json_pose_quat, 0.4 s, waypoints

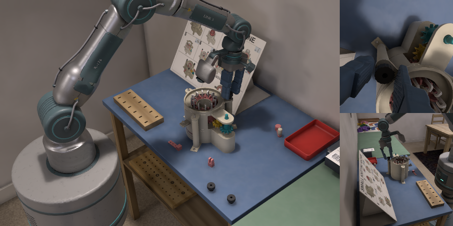R 577 -139 165, -18 -1 -98, -98 -6 18, 32. Base. Camera -309 -1098 1160, 43 64 -63, 79 -61 -8
{"arm": {"position": [0.577, -0.139, 0.165], "rotation": [0.063, 0.724, -0.684, -0.062], "gripper": 0.032}, "base": [0.000, 0.000, 0.000]}

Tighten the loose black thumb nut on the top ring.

{"arm": {"position": [0.583, -0.150, 0.164], "rotation": [0.088, 0.958, -0.273, -0.023]}}
